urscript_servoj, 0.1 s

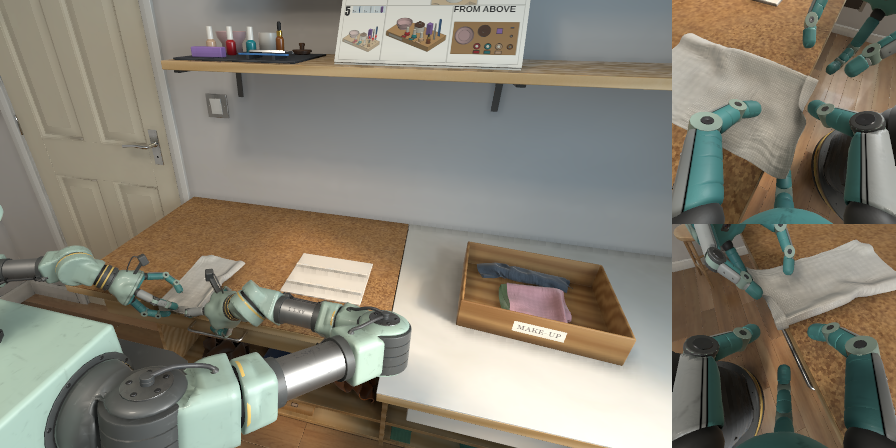R joints 76 46 -91 131 -140 42 -40, 437 -8 23, 31 76 -57, 69 -60 -41, 62, tips 0 -39 146, 34 19 147, -34 19 146. L joints 67 61 -79 127 -115 40 -71, 458 112 15, 34 -73 -59, -66 -64 41, 60, tips 0 39 146, 32 -19 146, -32 -19 146. Torso joints 221. Base. Camera -168 -502 666, 85 23 -47, 26 -97 1
servoj([1.3285, 0.8114, -1.5955, 2.2845, -2.4475, 0.7371, -0.7045]) # right
rq_move(144) # right
set_thumb([0.000, -0.039, 0.146]) # right
set_index([0.034, 0.019, 0.147]) # right
set_middle([-0.034, 0.019, 0.146]) # right
servoj([1.1618, 1.0657, -1.3830, 2.2088, -2.0078, 0.7068, -1.2375]) # left
rq_move(148) # left
set_thumb([0.000, 0.039, 0.146]) # left
set_index([0.032, -0.019, 0.146]) # left
set_middle([-0.032, -0.019, 0.146]) # left
set_torso([0.221])
set_base([0.000, 0.000, 0.0000])

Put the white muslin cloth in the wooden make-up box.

set_index([0.034, 0.020, 0.147]) # right
set_middle([-0.034, 0.020, 0.146]) # right
servoj([1.1644, 1.0708, -1.3788, 2.2224, -2.0375, 0.7226, -1.2028]) # left
rq_move(158) # left
set_thumb([0.000, 0.035, 0.147]) # left
set_index([0.030, -0.017, 0.147]) # left
set_middle([-0.029, -0.017, 0.147]) # left
set_base([0.000, 0.000, -0.0001])
